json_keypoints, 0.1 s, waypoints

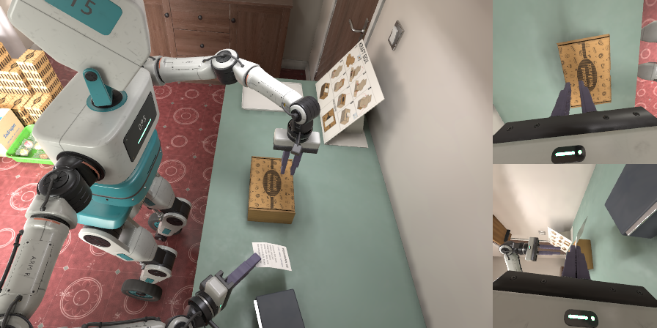R 519 -264 144, 57 79 -22, -13 -18 -98, 0. L 587 45 163, -1 0 -100, -100 -8 1, 20. Base. Camera 497 -558 927, -5 62 -78, 99 15 5
{"right": {"points": [450.6, -359.0, 169.6, 520.1, -262.0, 153.4, 517.5, -265.5, 133.7]}, "left": {"points": [587.6, 45.0, 283.0, 566.5, 43.5, 163.1, 606.7, 46.6, 162.8]}, "base": [0.0, 0.0, 0.000]}

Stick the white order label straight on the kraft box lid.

{"right": {"points": [444.6, -259.9, 168.8, 512.4, -161.8, 152.0, 509.9, -165.5, 132.4]}, "left": {"points": [587.1, 45.4, 281.8, 566.0, 44.0, 161.9, 606.2, 46.9, 161.6]}, "base": [-0.2, 0.0, 0.000]}
